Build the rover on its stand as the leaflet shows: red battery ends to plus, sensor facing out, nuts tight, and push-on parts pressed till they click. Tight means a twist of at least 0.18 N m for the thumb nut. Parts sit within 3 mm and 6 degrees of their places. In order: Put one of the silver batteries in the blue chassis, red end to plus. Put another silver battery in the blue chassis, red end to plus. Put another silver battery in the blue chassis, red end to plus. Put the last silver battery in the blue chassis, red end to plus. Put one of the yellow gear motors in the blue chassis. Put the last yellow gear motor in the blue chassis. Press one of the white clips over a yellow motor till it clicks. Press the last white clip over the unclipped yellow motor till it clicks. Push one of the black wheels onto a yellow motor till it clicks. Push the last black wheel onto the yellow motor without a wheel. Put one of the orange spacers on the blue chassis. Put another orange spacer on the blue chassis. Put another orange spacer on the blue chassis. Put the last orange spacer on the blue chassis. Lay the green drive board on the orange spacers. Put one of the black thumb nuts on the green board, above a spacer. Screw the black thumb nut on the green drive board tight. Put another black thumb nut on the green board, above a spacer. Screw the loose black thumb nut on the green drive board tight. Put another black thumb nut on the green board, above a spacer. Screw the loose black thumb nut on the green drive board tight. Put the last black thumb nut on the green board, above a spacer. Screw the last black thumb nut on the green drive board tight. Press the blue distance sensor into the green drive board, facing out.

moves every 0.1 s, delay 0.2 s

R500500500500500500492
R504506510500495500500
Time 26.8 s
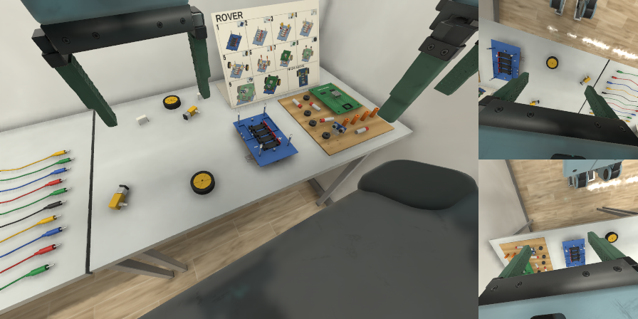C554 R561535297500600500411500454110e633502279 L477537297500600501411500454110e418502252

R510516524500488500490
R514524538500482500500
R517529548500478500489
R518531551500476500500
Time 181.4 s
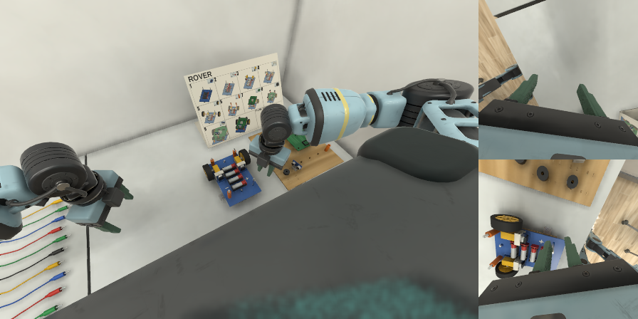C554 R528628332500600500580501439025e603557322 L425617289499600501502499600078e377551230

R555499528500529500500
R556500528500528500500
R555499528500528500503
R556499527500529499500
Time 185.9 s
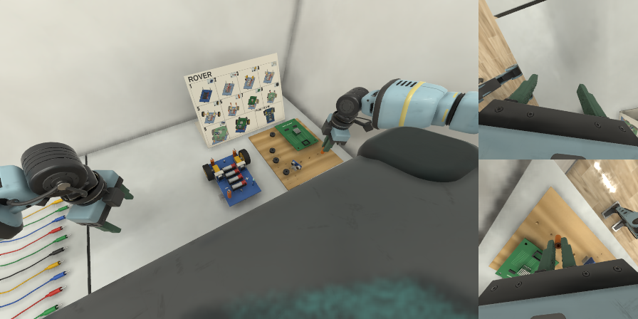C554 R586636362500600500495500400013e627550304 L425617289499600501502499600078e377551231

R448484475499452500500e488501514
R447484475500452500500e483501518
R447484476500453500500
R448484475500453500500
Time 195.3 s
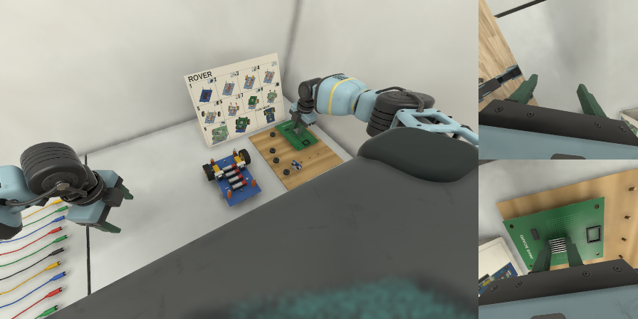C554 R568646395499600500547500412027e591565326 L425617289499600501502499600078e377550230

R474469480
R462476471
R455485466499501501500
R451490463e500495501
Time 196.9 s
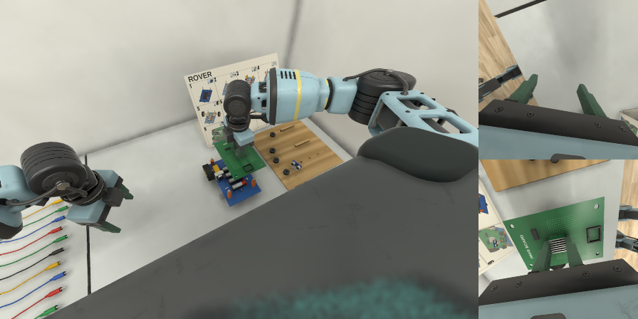C554 R500620343500600500546500411027e576558332 L425617289499600501502499600078e377551230

R475508481e476507498
R488513490e488508498
R497513497e497506498
R501510500
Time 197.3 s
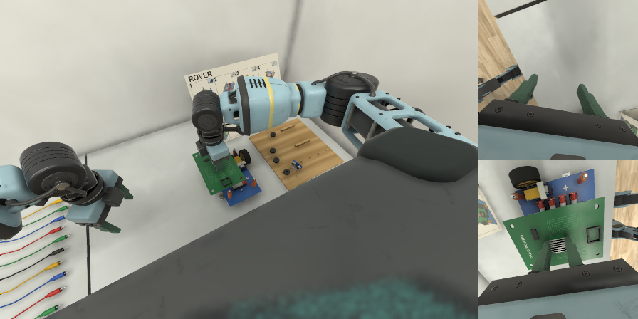C554 R484620331500600500546500411027e561560332 L425617289499600501502499600078e377550230

R500506501
R500506500
hold
R500500500
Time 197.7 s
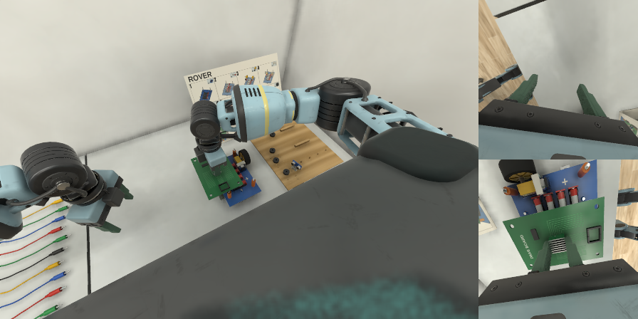C554 R483625330500600500546500411027e560562332 L425617289499600501502499600078e377551230

hold
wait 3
R510500505
R520500510
R526500514
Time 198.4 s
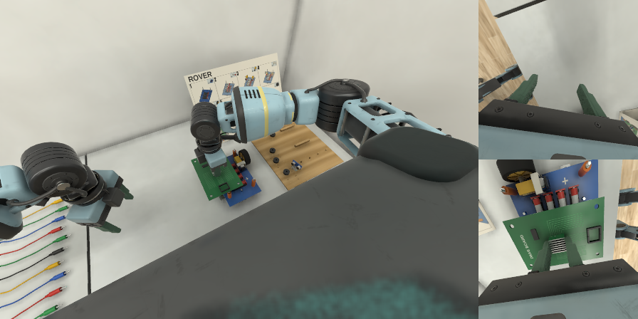C554 R483626330500600500546500411027e560562332 L425617289499600501502499600078e377551230

R527500514
R521503511500499499500
R512506506
R505506503
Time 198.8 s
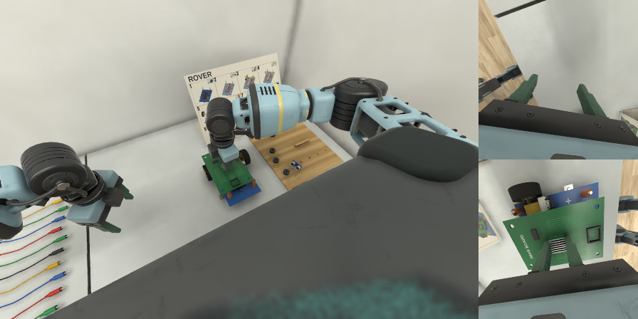C554 R493626335500600500545500411027e570562332 L425617289499600501502499600078e377551230

R501505501
R500504500
R500504500
R500504500
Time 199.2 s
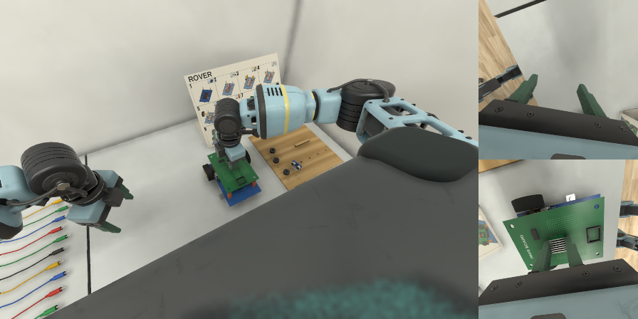C554 R496629337501600500546500411027e572562331 L425617289499600501502499600078e377551230

R500504499
R500503500
R500501500500500500500
hold
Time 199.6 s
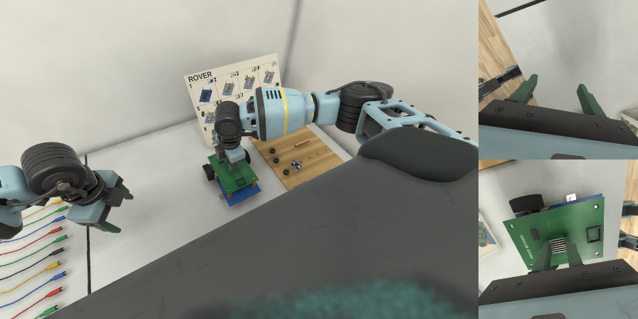C554 R496631337501600500546500411027e572563331 L425617289499600501502499600078e377551230

hold
R500501500
R500503500
R500504500
R500504500
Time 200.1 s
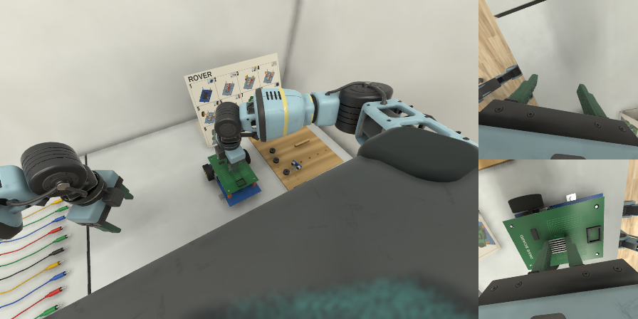C554 R496631337501600500546500411027e572564331 L425617289499600501502499600078e377551230

R500504500
R500503499
hold
hold
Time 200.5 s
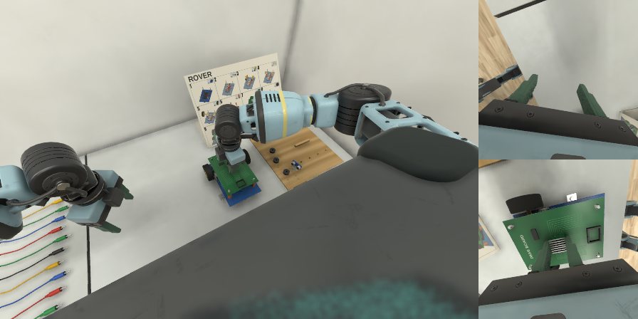C554 R496633337501600500546500411027e572565331 L425617289499600501502499600078e377551230

hold
hold
R501500500500500500513
hold
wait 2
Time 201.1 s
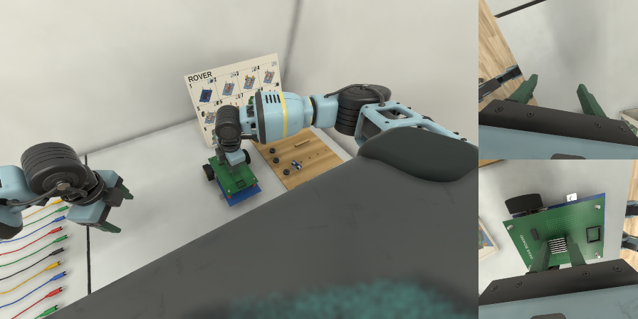C554 R496633337501600500546500411039e572565331 L425617289499600501502499600078e377551230

R500495500
R501484500
R512479502e514486502
R532484504e532485499
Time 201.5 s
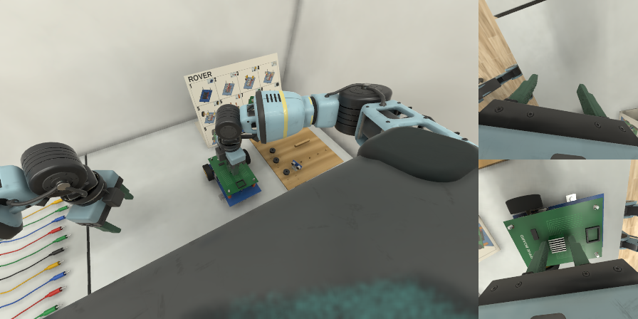C554 R497632337501600500546500411040e572565331 L425617289499600501502499600078e377551230

R548493506
R555501507
R557505507
R557507507
